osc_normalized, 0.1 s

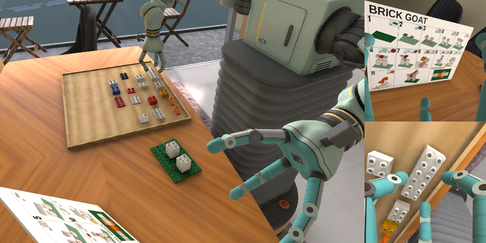R 335 -433 793, 0 0 -100, -100 9 0, 55, tips 0 -36 146, 31 18 147, -31 17 146. L 538 398 1050, 92 -2 -39, 30 -57 76, 142, tips 0 82 147, 71 -41 147, -71 -41 147. Base. Camera 718 524 1345, -38 -66 -65, -88 47 4

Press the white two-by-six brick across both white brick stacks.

[0.000, 0.001, -0.029, 0.000, 0.000, 0.000, 0.23, 0.000, 0.000, 0.000, 0.000, 0.000, 0.000, 0.000, 0.000, 0.000, 0.000, 0.000, 0.000, 0.000, 0.000, 0.000, -1.00, 0.000, 0.000, 0.000, 0.000, 0.000, 0.000, 0.000, 0.000, 0.000, 0.000, 0.000, 0.000]
